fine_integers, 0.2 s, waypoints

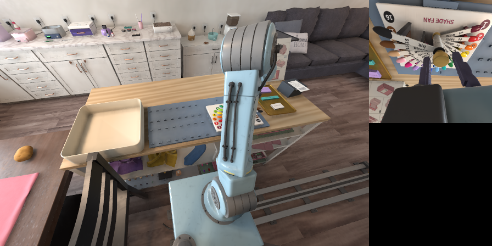R 441 -254 135, 0 0 -100, -29 96 0, 40. Camera 14 169 608, 61 -13 -78, -20 -98 0
44087,-25419,13507,-4531,31084,32,3993

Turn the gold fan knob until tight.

44825,-24966,13568,-12302,28906,109,3992
